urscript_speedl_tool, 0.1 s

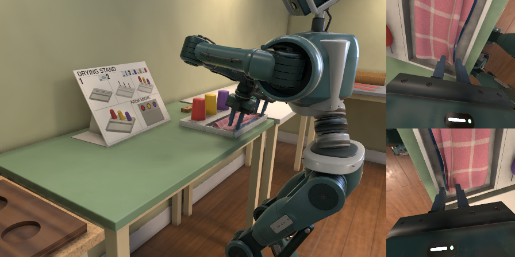R 331 395 1483, -17 98 11, -82 -20 53, 24. L 185 394 1267, -18 98 13, 82 22 -53, 24. Base. Camera 436, 1 31 95, 100 -3 0

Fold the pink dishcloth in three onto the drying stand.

speedl(in_tool([-0.007, 0.002, -0.051, 0.00, 0.00, 0.00]), a=5) # right
rq_move(198) # right
speedl(in_tool([-0.008, -0.004, -0.051, 0.00, 0.00, 0.00]), a=5) # left
rq_move(199) # left
set_base([0.000, 0.000, 0.00])
